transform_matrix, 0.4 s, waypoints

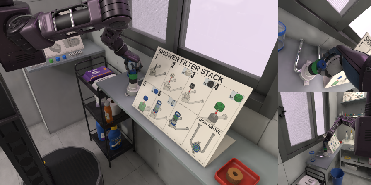R 460 -211 131, 0 0 -100, 86 -51 0, 25, tips 13 19 104, 20 57 105, 5 58 105, -8 34 55, -18 32 50. Base. Camera -23 -885 587, 50 65 -58, 79 -61 -1
matrix: 0.513 0.859 0.002 0.460 0.859 -0.513 0.003 -0.211 0.003 0.000 -1.000 0.131; gripper: 0.025; thumb: 0.013 0.019 0.104; index: 0.020 0.057 0.105; middle: 0.005 0.058 0.105; ring: -0.008 0.034 0.055; little: -0.018 0.032 0.050
base: 0.000 0.000 0.000

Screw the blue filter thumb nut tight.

matrix: 0.661 0.750 0.000 0.460 0.750 -0.661 0.005 -0.212 0.003 -0.003 -1.000 0.131; gripper: 0.009; thumb: 0.014 0.032 0.102; index: 0.019 0.051 0.104; middle: 0.005 0.051 0.103; ring: -0.008 0.034 0.052; little: -0.017 0.033 0.047
